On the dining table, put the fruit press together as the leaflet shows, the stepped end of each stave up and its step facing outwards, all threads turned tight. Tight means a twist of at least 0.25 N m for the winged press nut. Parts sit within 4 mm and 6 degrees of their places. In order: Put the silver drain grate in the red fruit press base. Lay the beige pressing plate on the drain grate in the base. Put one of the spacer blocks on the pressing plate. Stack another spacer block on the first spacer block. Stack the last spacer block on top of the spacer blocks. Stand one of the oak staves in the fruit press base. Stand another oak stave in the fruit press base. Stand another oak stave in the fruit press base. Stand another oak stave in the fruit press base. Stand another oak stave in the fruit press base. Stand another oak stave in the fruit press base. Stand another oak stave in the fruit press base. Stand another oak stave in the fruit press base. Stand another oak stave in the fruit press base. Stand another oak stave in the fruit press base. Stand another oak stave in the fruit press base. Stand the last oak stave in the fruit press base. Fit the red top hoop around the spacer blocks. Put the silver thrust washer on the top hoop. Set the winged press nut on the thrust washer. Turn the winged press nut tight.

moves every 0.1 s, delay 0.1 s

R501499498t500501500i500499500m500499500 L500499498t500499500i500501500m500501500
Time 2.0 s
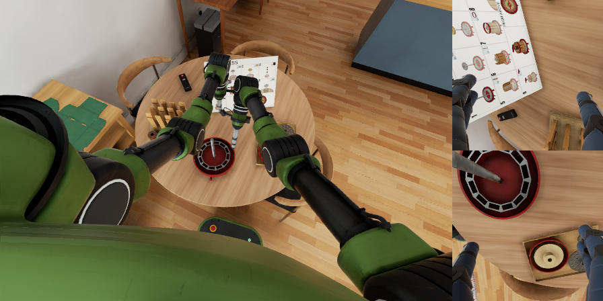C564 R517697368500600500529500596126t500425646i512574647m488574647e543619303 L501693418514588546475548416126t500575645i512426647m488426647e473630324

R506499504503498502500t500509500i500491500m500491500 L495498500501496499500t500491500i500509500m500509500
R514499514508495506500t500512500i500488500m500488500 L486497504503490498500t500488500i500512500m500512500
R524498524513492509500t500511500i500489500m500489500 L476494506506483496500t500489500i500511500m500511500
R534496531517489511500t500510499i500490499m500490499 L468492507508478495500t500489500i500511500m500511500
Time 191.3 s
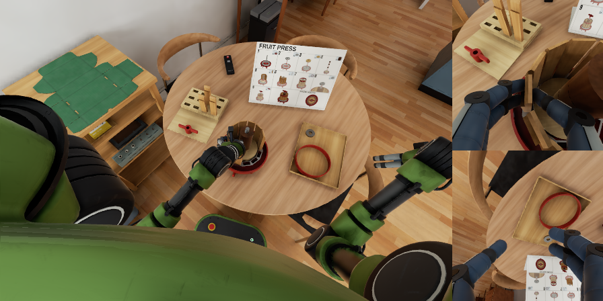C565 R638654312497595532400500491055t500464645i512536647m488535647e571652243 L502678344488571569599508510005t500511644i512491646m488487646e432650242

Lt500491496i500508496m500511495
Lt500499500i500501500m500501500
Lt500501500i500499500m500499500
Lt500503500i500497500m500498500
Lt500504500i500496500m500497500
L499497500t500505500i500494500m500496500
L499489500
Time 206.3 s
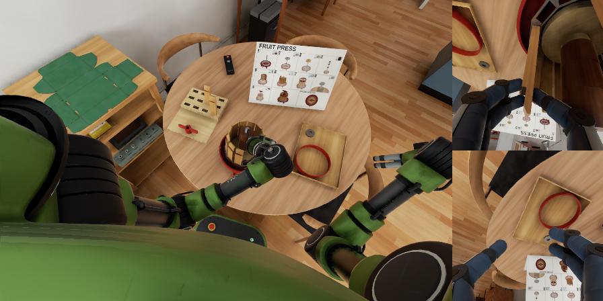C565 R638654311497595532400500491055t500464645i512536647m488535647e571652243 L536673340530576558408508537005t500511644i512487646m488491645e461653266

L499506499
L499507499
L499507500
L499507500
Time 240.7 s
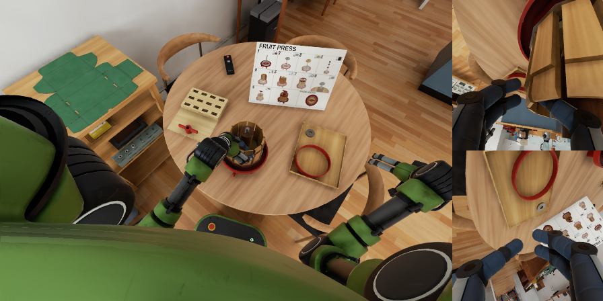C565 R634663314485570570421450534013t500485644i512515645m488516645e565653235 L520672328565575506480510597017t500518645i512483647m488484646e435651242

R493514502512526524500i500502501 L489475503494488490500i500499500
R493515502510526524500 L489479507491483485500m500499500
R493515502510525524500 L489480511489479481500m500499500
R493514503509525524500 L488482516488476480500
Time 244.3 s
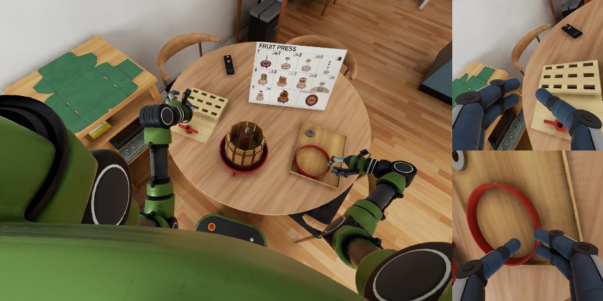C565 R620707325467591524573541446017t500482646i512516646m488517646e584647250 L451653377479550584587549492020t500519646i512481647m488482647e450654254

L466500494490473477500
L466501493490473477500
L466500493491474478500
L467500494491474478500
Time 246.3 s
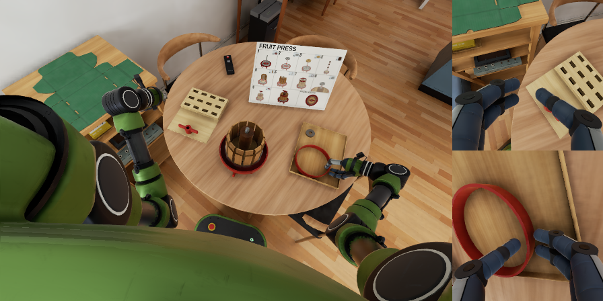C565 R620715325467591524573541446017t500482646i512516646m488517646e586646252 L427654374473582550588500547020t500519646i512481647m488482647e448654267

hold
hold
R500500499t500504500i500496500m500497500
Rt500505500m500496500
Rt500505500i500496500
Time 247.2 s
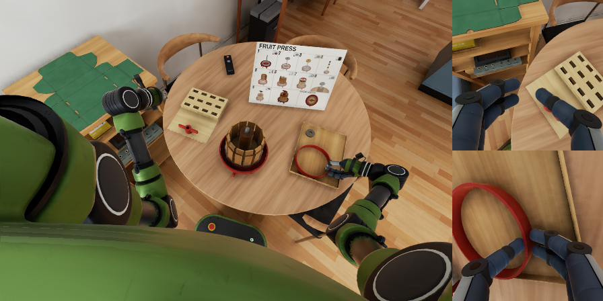C565 R620715325467591524574541446004t500490646i512510646m488511646e586646252 L427654373473582550588500547020t500519646i512481647m488482647e448654267

Rt500500499i500495500m500496500
Ri500500499m500496500
Rt500507497i500495498m500497499
R499500500t500520491i500487494m500489495
Rt500529483i500479489m500481489
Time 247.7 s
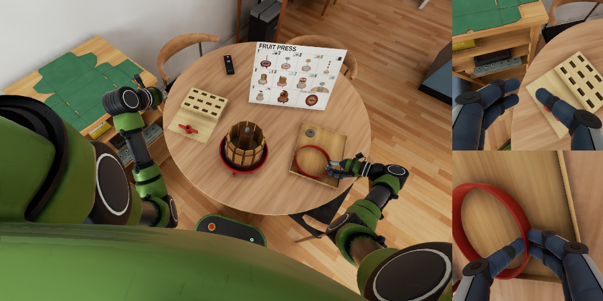C565 R620715325467591524574541446000t500491645i512508646m488508646e586646252 L427654374473582550588500547020t500519646i512481647m488482647e448654267

Rt500530481i500476487m500478488
hold
R500499499500500500500
hold
R499495499
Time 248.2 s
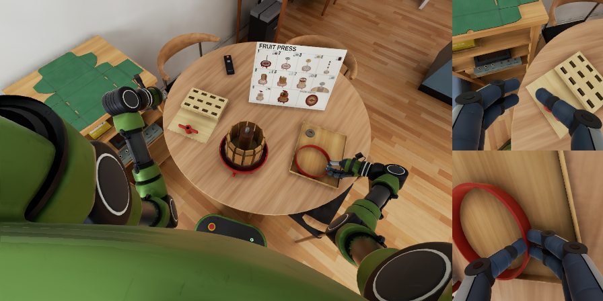C565 R620715325468592524574540446000t500492645i512507646m488507646e586646252 L427654374473582550588500547020t500519646i512481647m488482647e448654267

R499488499
R497477499
R496466500
R489456501501498501500
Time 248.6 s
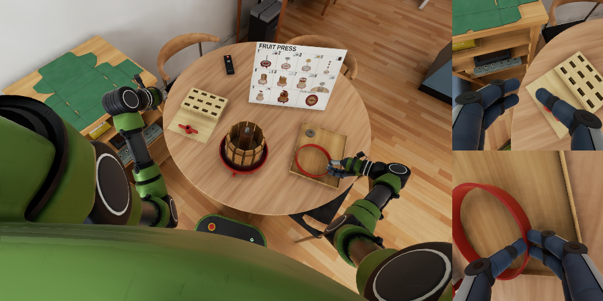C565 R619711325468592523574540446000t500492645i512507646m488507646e584647251 L427654373473582550588500547020t500519646i512481647m488482647e448654267

R480450503501497501500
R470446504501496501500
R463444506500496501500
R458444506500496501500
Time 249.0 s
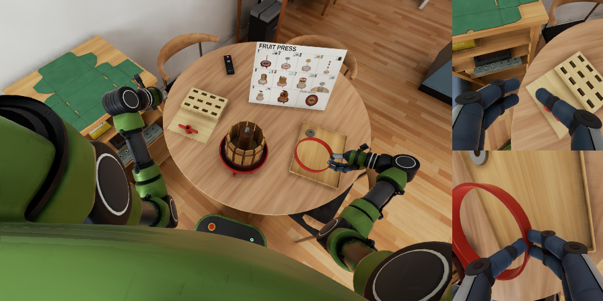C565 R611693327467592523576540448000t500492645i512507646m488507646e578649248 L427654373473582550588500547020t500519646i512481647m488482647e448654267

R456445507500496501500
R455446507501496501500
R454448507501496502500
R453449507501495502500
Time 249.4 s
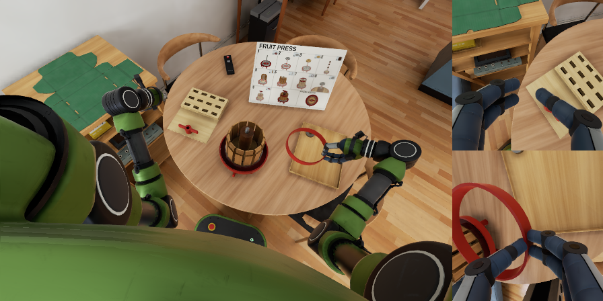C565 R597675329467592521578539452000t500492645i512507646m488507646e572651247 L427654373473582550588500547020t500519646i512481647m488482647e448654267

R452450508501495502500
R450452508501495501500
R449453508501496501500
R447455508501496502500
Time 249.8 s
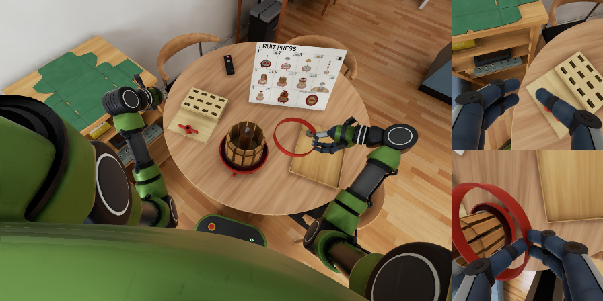C565 R580659332466592519581539456000t500492645i512507646m488507646e570651249 L427654373473582550588500547020t500519646i512481647m488482647e448654267

R446457509501496502500
R443461509501496502500
R441465510500496501500t500528482m500478487
R439476510500496501500
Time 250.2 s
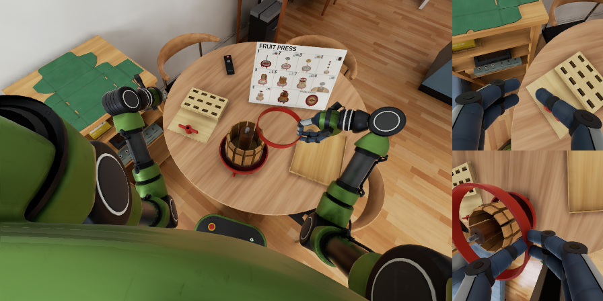C565 R564647335465592518582539459000t500492645i512507646m488507646e568650252 L427654373473582550588500547020t500519646i512481647m488482647e448654267

R438491510500496502500
R445511509501496502500
R458530506501496502500 L500499498
R474541503501496501500
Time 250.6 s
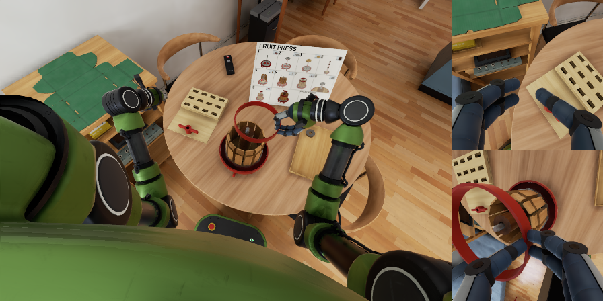C565 R543647339464592515584539464000t500492645i512507646m488507646e562650254 L427654373473582550588500547020t500519646i512481647m488482647e448654267

R487544501501497501500
R495539499501498501500
R499531499
R500521499
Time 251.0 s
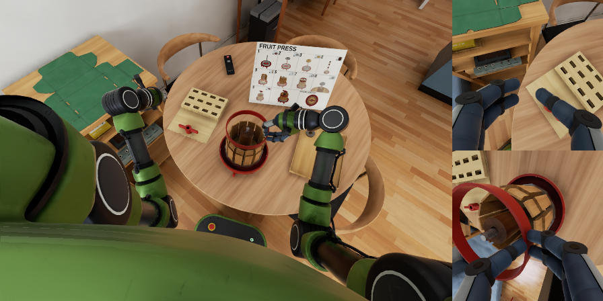C565 R539661339463592514585540466000t500492645i512507646m488507646e560652248 L427654373473582550588500547020t500519646i512481647m488482647e448654267

R500511499
hold
R500500498501500501500
hold
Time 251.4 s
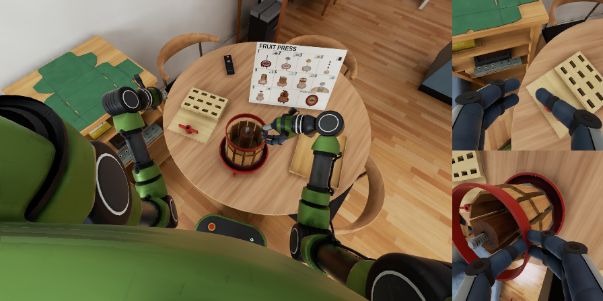C565 R539664339463592515585540466000t500492645i512507646m488507646e560652247 L427654373473582550588500547020t500519646i512481647m488482647e448654267

hold
R501498499
hold
R501498499
R502498499
hold
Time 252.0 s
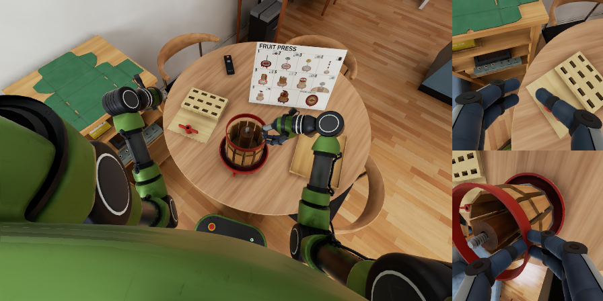C565 R539664339463592515585540466000t500492645i512507646m488507646e560652246 L427654373473582550588500547020t500519646i512481647m488482647e448654267

R501498499501500502500
hold
hold
hold
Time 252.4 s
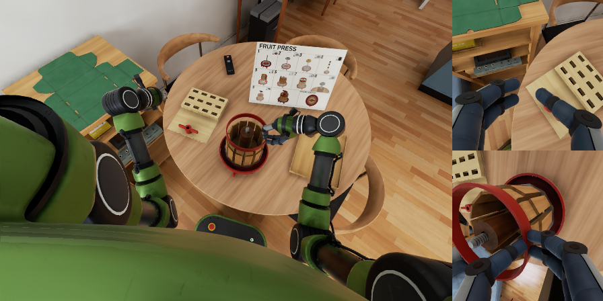C565 R539664339462591515585541467000t500492645i512507646m488507646e560652246 L427654373473582550588500547020t500519646i512481647m488482647e448654267

hold
R500501498500500500500
R501503498500500499500
R501505499
R501506499500500499500
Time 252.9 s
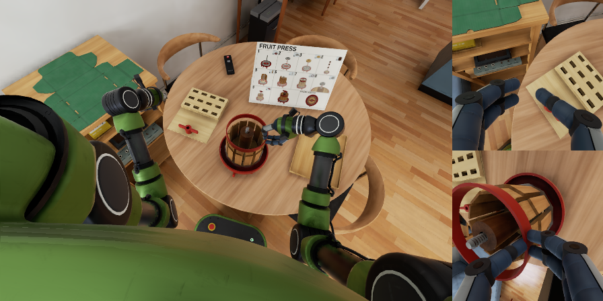C565 R539665339463592515585540466000t500492645i512507646m488507646e560652246 L427654373473582550588500547020t500519646i512481647m488482647e448654267

R500506499500500499500
R500506499500500499500
R500505499500500499500
R500505499500500499500
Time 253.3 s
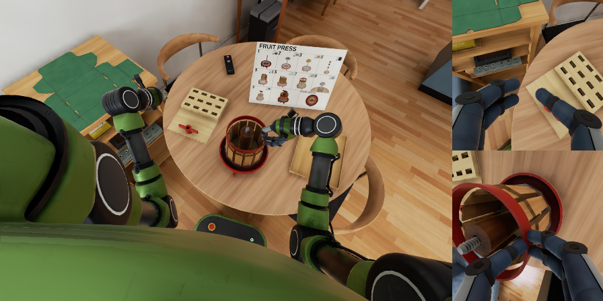C565 R539668339465593514586538466000t500492645i512507646m488507646e559652246 L427654373473582550588500547020t500519646i512481647m488482647e448654267

R500504499500500498500
R500503499499500498500
R499501499499500497500
R499500499498500496500
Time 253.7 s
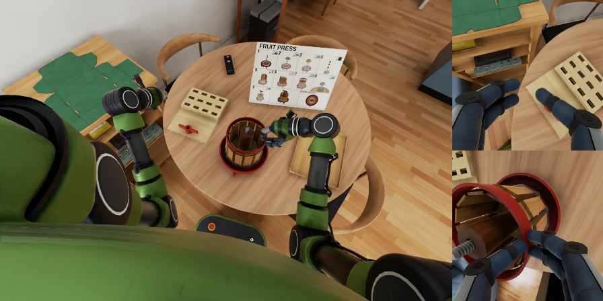C565 R539669339468594513587535466000t500492645i512507646m488507646e559652246 L427654373473582550588500547020t500519646i512481647m488482647e448654267

R499500499498500495500
R499499499498500496500
R500499499499500497500t500528483m500477487
R500499499
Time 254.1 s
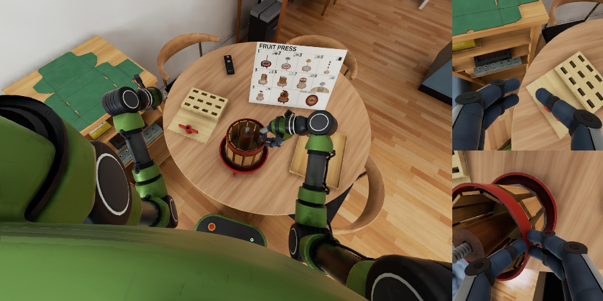C565 R539670339473596511589529465000t500492645i512507646m488507646e559652247 L427654373473582550588500547020t500519646i512481647m488482647e448654267

hold
hold
R500501499500500500500t500522488i500482491m500482490
Rt500508496i500494497m500494497
Rt500499500i500501500m500501500
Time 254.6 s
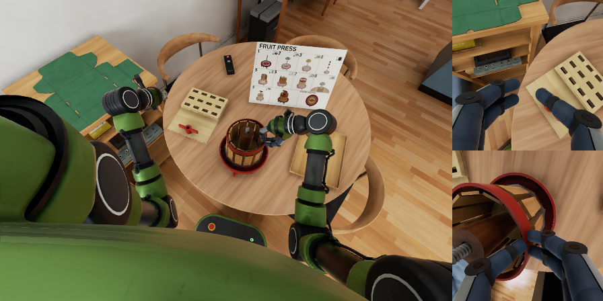C565 R539670340475596510590527465000t500492645i512507646m488507646e559652248 L427654373473582550588500547020t500519646i512481647m488482647e448654267

Rt500498500i500502500m500502500
R501500499t500497500i500503500m500503500
R501497499t500496500i500504500m500504500
R502489498t500492500i500506500m500506500
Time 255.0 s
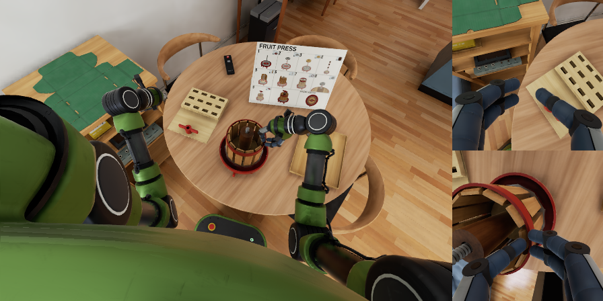C565 R539670340474596510589528465005t500488645i512511646m488510646e559652248 L427654373473582550588500547020t500519646i512481647m488482647e448654267

R505479497t500494500i500505500
R513469494
R519463491t500499500
R523463490i500501500m500501501
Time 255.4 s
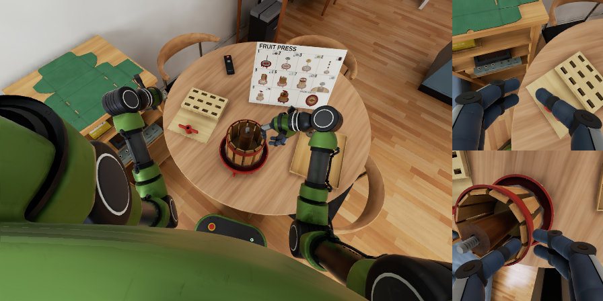C565 R542661338474596511589528465015t500483645i512515646m488515646e560651250 L427654373473582550588500547020t500519646i512481647m488482647e448654267

R523466490
R516477493
hold
hold
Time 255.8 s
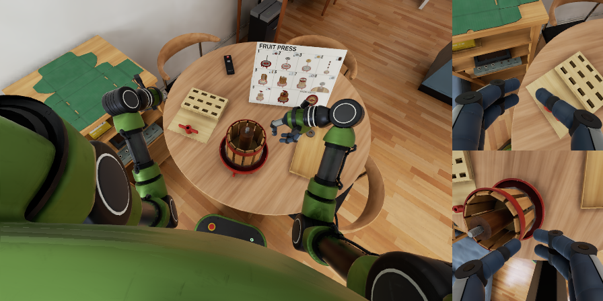C565 R548652336474596511589528465016t500483645i512516646m488516647e562651253 L427654373473582550588500547020t500519646i512481647m488482647e448654267

hold
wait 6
Rt500497501i500503501m500503501
Rt500483505i500517505m500517504
Rt500465505i500533504m500537504
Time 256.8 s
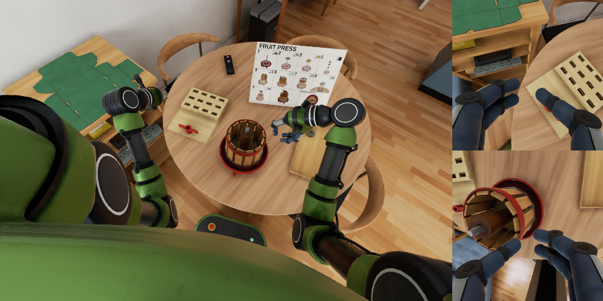C565 R548652336474596510589528465019t500481646i512517647m488517647e562651253 L427654373473582550588500547020t500519646i512481647m488482647e448654267

Rt500453500i500548500m500545500
Rt500459496i500538497m500541496
Ri500528495m500526495
Rt500489497
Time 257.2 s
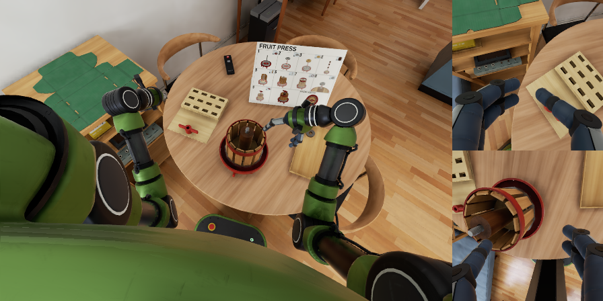C565 R548652336474596510589528465116t500432648i512565649m488566649e562651253 L427654373473582550588500547020t500519646i512481647m488482647e448654267

hold
Ri500502499
R504503501500502500500t500508500i500492500m500492500
R510509506500506499500t500511500i500488500m500489500
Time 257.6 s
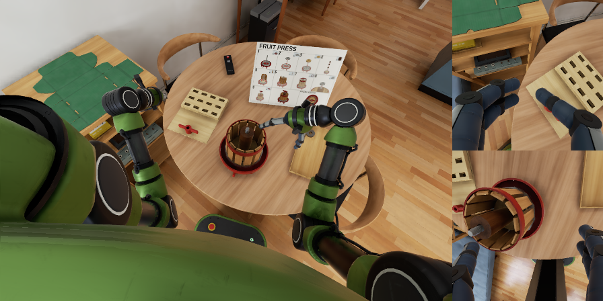C565 R548652336474596510589528465126t500426646i512573647m488573647e562651253 L427654373473582550588500547020t500519646i512481647m488482647e448654267

R519517512499511498500t500510499i500489499m500489499
R527523518499515497500t500509499i500490499m500490499
R534528522498519496500t500510500i500489500m500489500
R538531524498521495500t500511500i500488500m500488500
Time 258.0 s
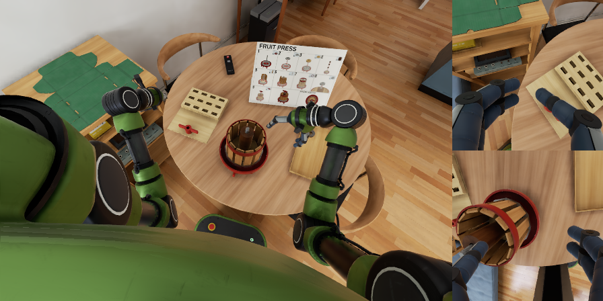C565 R556660342479597512584525451098t500441646i512557646m488556647e563651253 L427654373473582550588500547020t500519646i512481647m488482647e448654267

R540532526497522495500t500511500i500488500m500488500
R541533527497523495500t500511499i500488496m500488496
R542532527497523496500t500511494i500488490m500488490
R542533527497524496500t500512489i500487485m500487485
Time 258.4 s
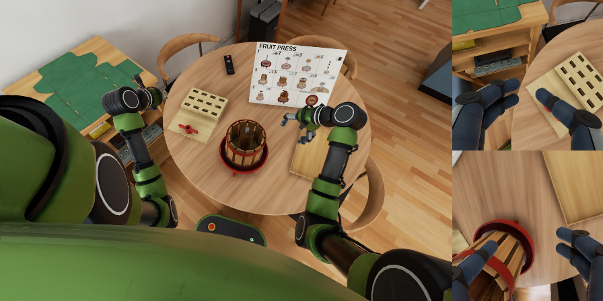C565 R568669350486598513571519433072t500453645i512543644m488542644e564650254 L427654373473582550588500547020t500519646i512481647m488482647e448654267

R542533527497523496500t500511488i500494492m500494492
R542533528496523496500t500508498i500497500m500497500
R542533528496523496500t500501497i500498497m500499497
R542533528496524497500t500502499i500497499m500498499
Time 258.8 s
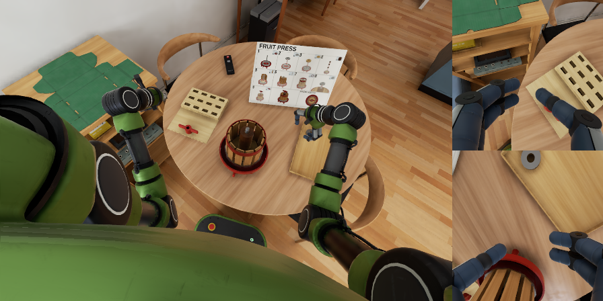C565 R582681359492599510552513415050t500466636i512534635m488533635e567649258 L427654373473582550588500547020t500519646i512481647m488482647e448654267

R541534527496524497500t500512494i500491496m500491496
R540535527496523497500t500500496i500500498m500500498
R539536526496523497500t500501499i500499499m500499499
R538537526496523498500t500499498i500501499m500500499
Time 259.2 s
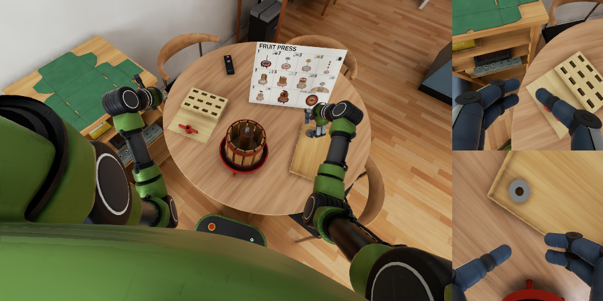C565 R596692368497600506527506404041t500471631i512528631m488529631e571645266 L427654373473582550588500547020t500519646i512481647m488482647e448654266

R533537522496522499500t500498498i500503499m500502499
R527536518496519499500
R518534512497515499500
R510530506i500501500
